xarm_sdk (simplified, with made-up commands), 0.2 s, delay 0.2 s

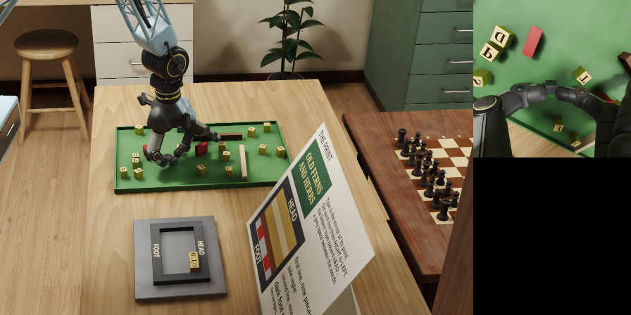R 524 279 24, 5 5 -100, 65 76 7, 11, tips 0 -19 158, 30 120 161, 0 15 160, -30 123 158. Camera 698 -1245 1030, -1 84 -55, 100 3 3
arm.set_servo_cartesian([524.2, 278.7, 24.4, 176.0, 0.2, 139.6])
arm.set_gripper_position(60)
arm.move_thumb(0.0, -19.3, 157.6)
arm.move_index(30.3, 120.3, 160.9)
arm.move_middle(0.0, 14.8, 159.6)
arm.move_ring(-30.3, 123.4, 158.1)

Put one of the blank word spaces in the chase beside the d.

arm.set_servo_cartesian([524.3, 279.0, 31.8, 176.0, 0.2, 139.7])
arm.set_gripper_position(0)
arm.move_thumb(0.0, -14.8, 155.7)
arm.move_index(30.3, 111.6, 167.7)
arm.move_middle(0.0, 8.0, 157.1)
arm.move_ring(-30.3, 110.1, 168.5)
